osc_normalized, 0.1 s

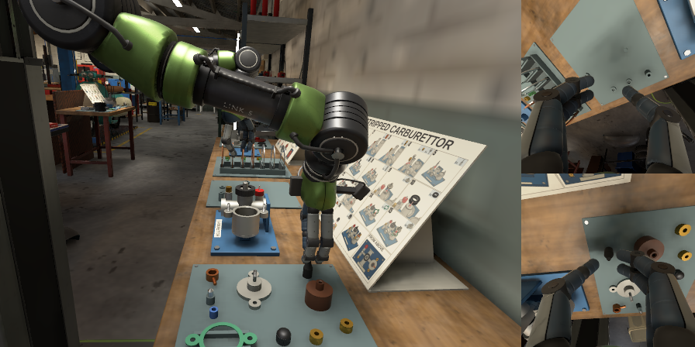R 523 -171 55, 0 0 -100, 1 -100 0, 25, tips 0 -22 146, 12 20 147, -12 20 147. L 397 238 145, 15 18 -97, -62 -75 -24, 40, tips 0 29 146, 12 -28 146, -12 -28 146. Base. Camera 388 -641 331, 8 96 -28, 100 -7 6

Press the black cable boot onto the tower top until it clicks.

[-0.001, 0.004, -0.046, 0.000, 0.000, 0.000, 0.61, 0.000, 0.000, 0.000, 0.000, 0.000, 0.000, 0.000, 0.000, 0.000, 0.000, 0.000, 0.000, 0.000, 0.000, 0.000, 0.36, 0.000, 0.000, 0.000, 0.000, 0.000, 0.000, 0.000, 0.000, 0.000, 0.000, 0.000, 0.000]
